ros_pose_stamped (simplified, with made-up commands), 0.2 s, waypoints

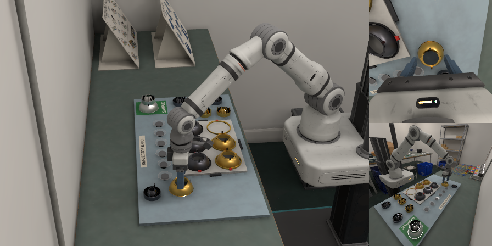R 615 247 59, 0 0 -100, 19 98 0, 72. Base. Camera 772 1612 1166, -10 -83 -54, -99 12 0
pose: {position: {x: 0.6150, y: 0.2469, z: 0.0588}, orientation: {x: -0.094, y: -0.996, z: 0.002, w: 0.001}}
gripper: {position: 0.0717}
base: {forward: 0.0000, left: 0.0000, turn_left: 0.000}

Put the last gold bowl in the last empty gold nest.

pose: {position: {x: 0.6151, y: 0.2469, z: 0.0525}, orientation: {x: -0.094, y: -0.996, z: 0.002, w: 0.001}}
base: {forward: 0.0001, left: 0.0000, turn_left: 0.000}
